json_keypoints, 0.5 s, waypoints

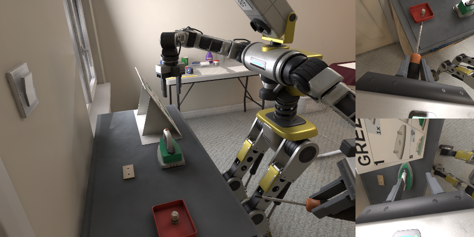R 460 -60 250, 0 0 -100, -93 -36 0, 57. L 282 570 193, 52 -33 -79, -54 -84 0, 27. Base. Camera 628 858 574, -18 -88 -43, -97 22 -4
{"right": {"points": [459.2, -60.0, 369.9, 495.9, -46.2, 250.0, 423.6, -74.1, 249.7]}, "left": {"points": [219.7, 609.4, 287.7, 269.0, 550.0, 192.8, 294.3, 589.6, 192.8]}, "base": [0.0, 0.0, 0.000]}

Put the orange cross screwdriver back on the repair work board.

{"right": {"points": [458.7, -61.0, 370.1, 495.4, -47.2, 250.3, 423.1, -75.1, 250.0]}, "left": {"points": [220.0, 608.3, 288.7, 272.2, 553.3, 193.9, 292.0, 584.3, 194.0]}, "base": [-2.3, 0.1, -0.271]}
